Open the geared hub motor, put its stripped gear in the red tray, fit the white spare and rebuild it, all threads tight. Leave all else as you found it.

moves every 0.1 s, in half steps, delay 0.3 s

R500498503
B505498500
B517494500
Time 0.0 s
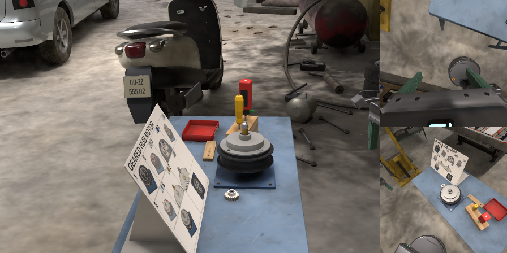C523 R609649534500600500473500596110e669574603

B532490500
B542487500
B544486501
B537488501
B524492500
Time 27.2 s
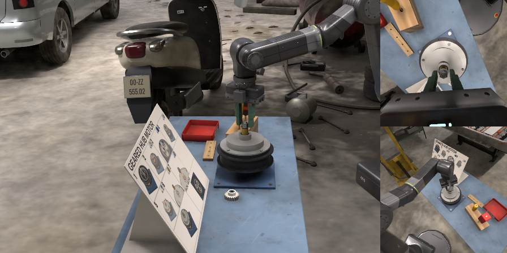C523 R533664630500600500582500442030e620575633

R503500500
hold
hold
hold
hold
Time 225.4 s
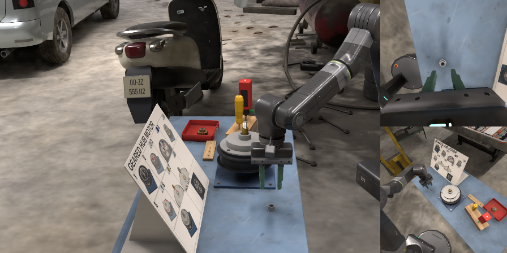C523 R546692576500600500400500508036e618583608

hold
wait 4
R500498503
hold
hold
hold
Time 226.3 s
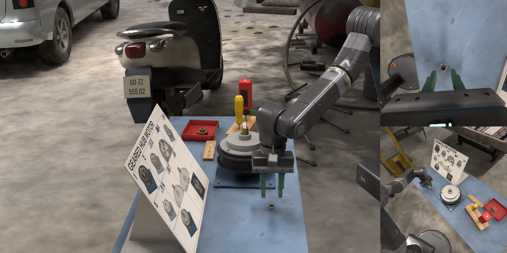C523 R546696575499600500400499506036e616584606

R503506503500492500500
R503514503500484500500
R500524503500478500500
R500532503500478500500
R501536501500484500500
R501530501500492500500
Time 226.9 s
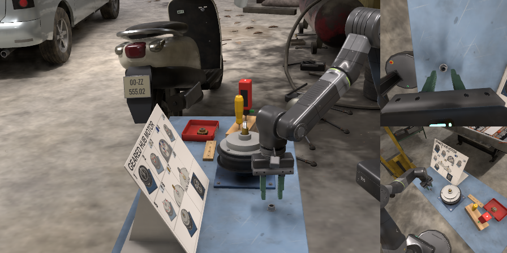C523 R546699576499600500400499495036e615585606

R501518501
R501510501
hold
hold
R501498501500500500464
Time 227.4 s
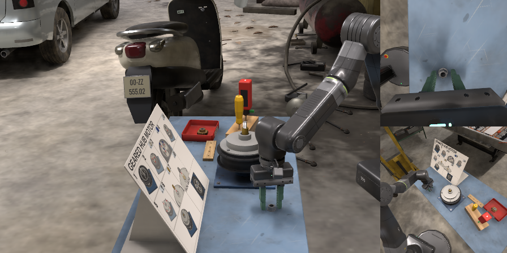C523 R546706576500600500401500487036e612588603

hold
R501498501
hold
hold
hold
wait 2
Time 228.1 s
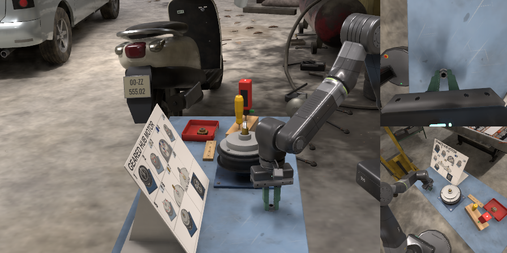C523 R546706576500600500401500487018e612588603

R501500501
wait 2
R501490501
R501476504500496500500
R499456516500490500500
R495442528500482500500
R490430545500472500500
R487426560500462500500
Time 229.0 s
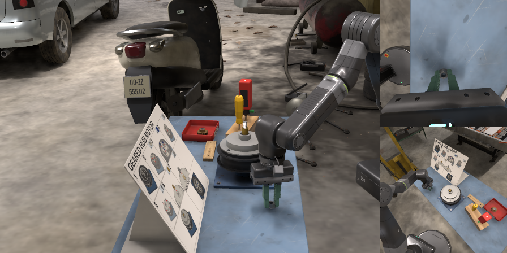C523 R546703576500600500401500485018e613587604

R486424567500456500500
R486424570500454500500
R486424570500454500500
R486426570501454501500
R484428571501454501500
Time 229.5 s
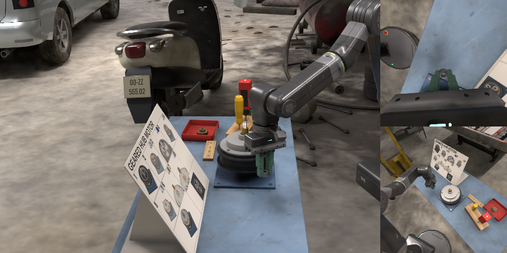C523 R542683591500600500411499454018e619580615

R486428572501452499500
R484430574501450499500
R483438575501450501500
R483456578501450501500
R483474575500450500500
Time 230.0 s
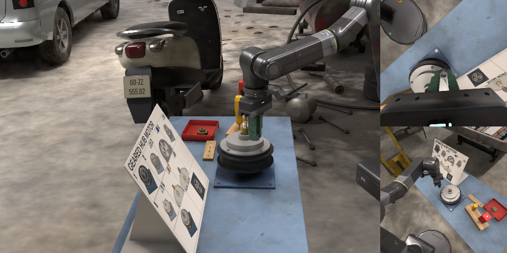C523 R538663610500600500441500419018e624575626

R487496560500458500500
R492512543501472499500
R496516521501486501500
R500512506
hold
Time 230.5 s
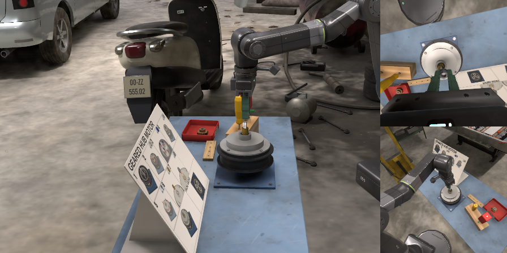C523 R533657630500600500482500402018e622574634

R503500500500500500500
hold
hold
hold
hold
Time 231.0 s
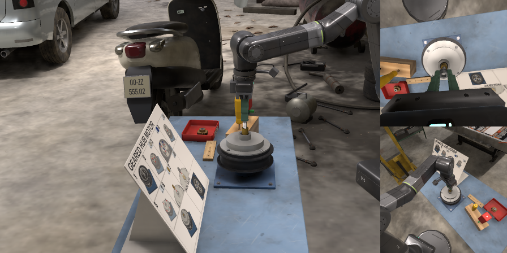C523 R533659631499600500484500401018e622574634

R501498499
R503498497
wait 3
R501500501
R501504501
R501508501
R503510500
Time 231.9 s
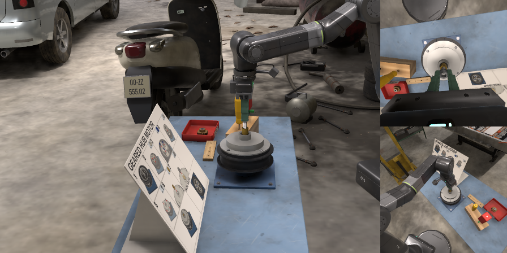C523 R533659630499600500484500401018e622574634

R503508500
R503506500
hold
hold
R500500500
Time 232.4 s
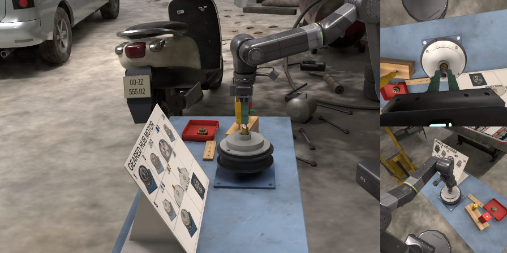C523 R533661630499600500484500401018e622574634

hold
hold
R503500500
R503504500
R503508500
R501512501
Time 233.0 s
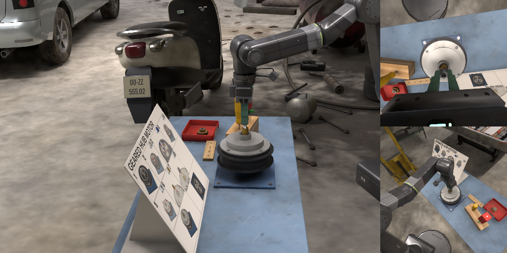C523 R533662630499600500484500401018e621575634

R501510501
hold
R501504501
hold
hold
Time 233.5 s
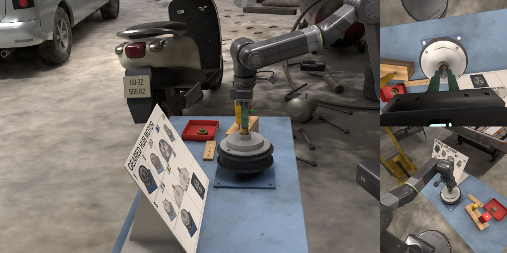C523 R533664630499600500484500401018e621575633

R501504501500536500500
R501504501500574500500
R501504501500596500500
R501504501500606500500
R501504501500608500500
R501504501500610500500
R501504501500610500500
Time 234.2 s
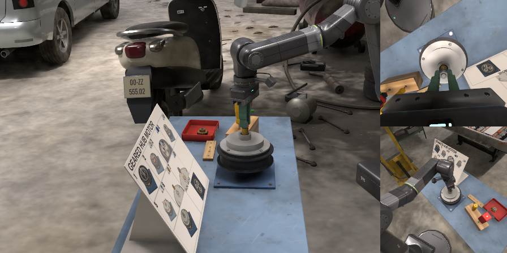C523 R533664630499600500441500419018e621575633

R501504501499610501500
R501504501499610501500
R501504501499610499500
R501504501499610499500
R501504501499610501500
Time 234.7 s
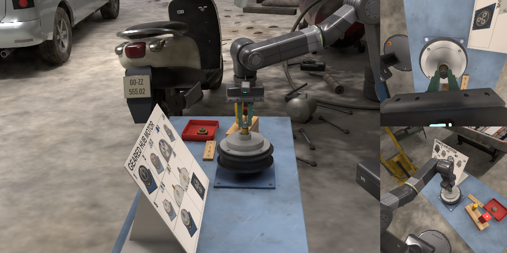C523 R533664630499600500402499519018e621575633

R501504501499610501500
R501504501500610500500
R501504501500610500500
R501504501499610501500
R501504501499610501500
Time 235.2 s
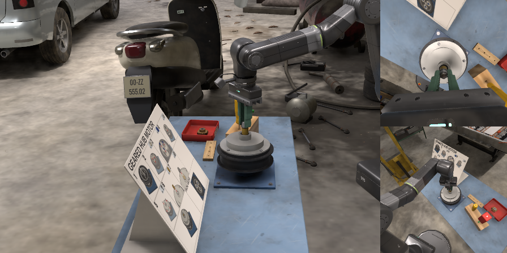C523 R533664630499600500457500590018e621575633

R501504501500610500500
R501504501500610500500
R501504501499610501500
R501504501499610501500
R501504501499610501500
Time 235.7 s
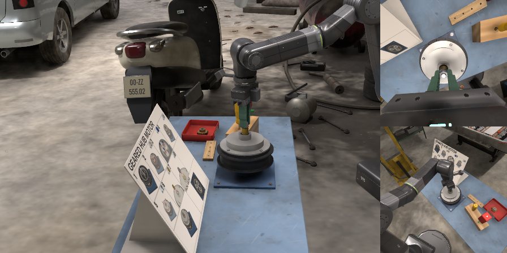C523 R533664630500600500556500583018e620575633

R501504501499610501500
R501504501499608501500
R501504501499602501500
R500504500499588501500
R500504500499552501500
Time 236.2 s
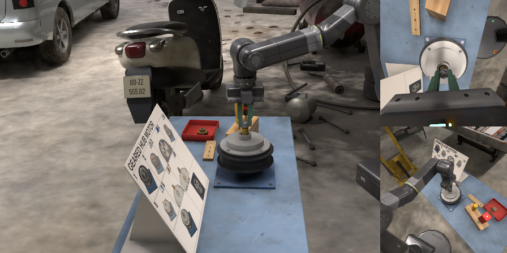C523 R533664630500600501600500494018e620575633

hold
hold
hold
R501504501499502501512
hold
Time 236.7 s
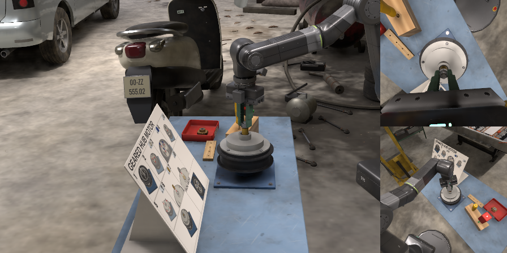C523 R533664630500600500578500437018e620575633

hold
hold
hold
hold
hold
hold
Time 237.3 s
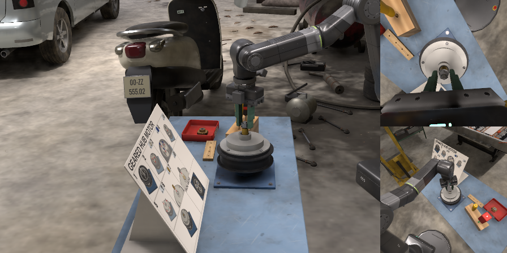C523 R533665630500600500577500437030e620575633

R501498499500462500500
R501498499500424500500
R503498500501406501500
R501498501501396501500
R503498500500392500500
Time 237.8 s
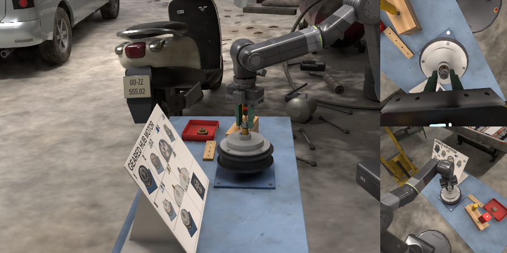C523 R533664630500600500584500446030e620575633

R503500500501392499500
R501498501501392499500
R500498500500392500500
R501498501500392500500
R503498500500392500500
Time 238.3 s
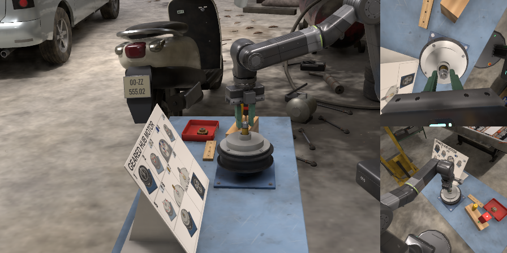C523 R533664630500600500587500549030e620575633

R503498500500392500500
R503498500501392501500
R503498500501390501500
R501498499500390500500
R500498500500392500500
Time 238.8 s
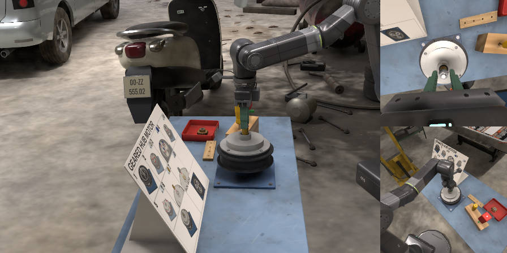C523 R533664630500600500512500599030e620575633

R501498501500392500500
R503498500501392501500
R503498500501392501500
R503498500500392500500
R501498501500392500500
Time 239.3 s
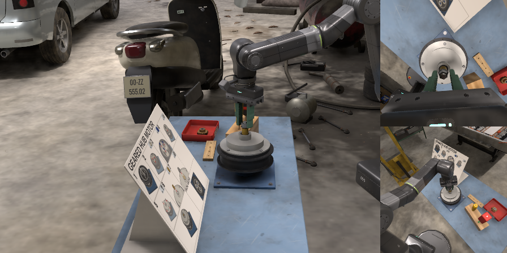C523 R533664630500600500421500561030e620575633

R501500501501392501500
R503498500501392501500
R503498500500392500500
R503498500500392500500
R500498500501400501500
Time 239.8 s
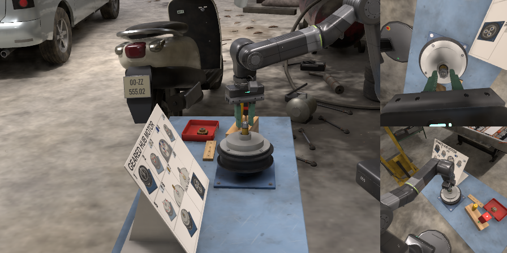C523 R533664630499600500407499463030e621575634

R501498499501416501500
R503498500500450500500
hold
R501498501500498500500
R501500501500500500470
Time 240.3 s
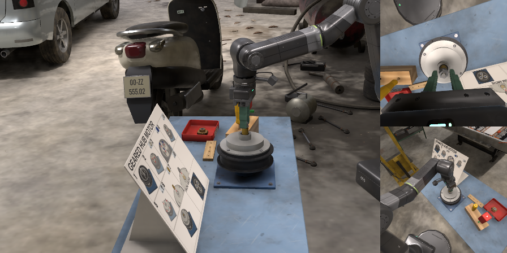C523 R533664630499600500477500403030e621575633

R503500500
hold
hold
hold
hold
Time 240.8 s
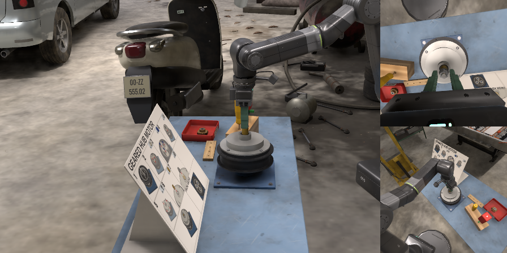C523 R533664630500600500484500401030e620575633

hold
hold
R501498501500538500500
R501498501500576500500
R501498501500594500500
R501498501500604500500
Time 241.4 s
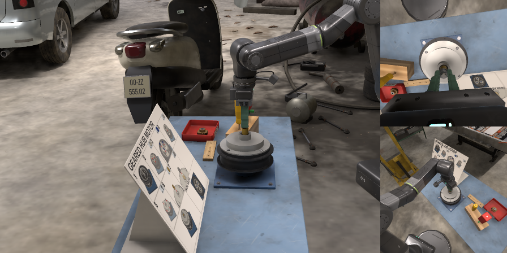C523 R533664630500600500480500402018e621575633

R501498501500608500500
R501498501500608500500
R501498501499608501500
R501498501499608501500
R501498501500608500500
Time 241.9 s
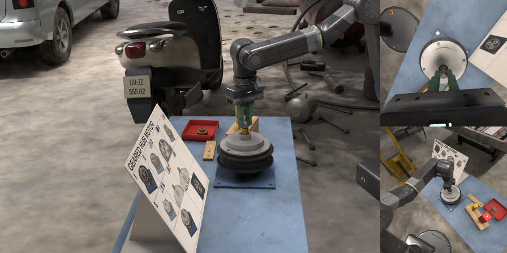C523 R533664630500600500405500469018e620575633

R501498501500608500500
R501498501499608501500
R501498501499610501500
R501498501499610501500
R501498501499608501500
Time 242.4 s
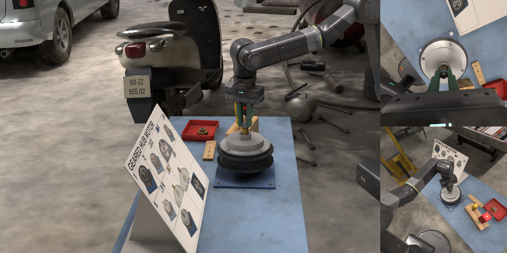C523 R533664630500600500418500557018e620575633

R501498501499608501500
R501498501499608501500
R501498501499608501500
R501498501499608501500
R501498501499608501500
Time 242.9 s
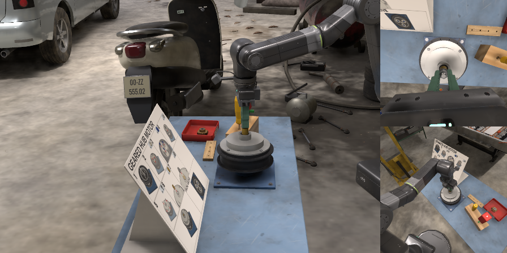C523 R533664630500600500508500600018e620575633

R501498501499610501500
R501498501499610501500
R501498501499608501500
R501498501499608501500
R501498501499608501500
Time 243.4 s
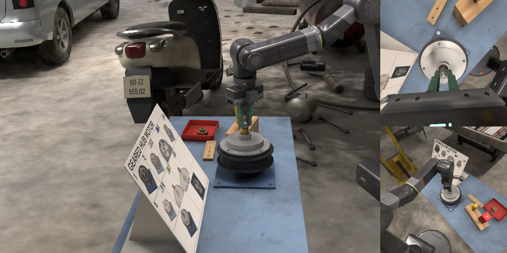C523 R533664630500600500594500534018e620575633

R501498501499600501500
R501498501499584501512
R501498501500550500500
hold
R503500500500502503500
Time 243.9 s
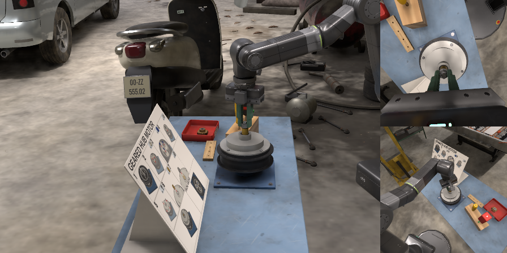C523 R533664630500600500586500449018e620575633

R503500500
R501498499
hold
hold
hold
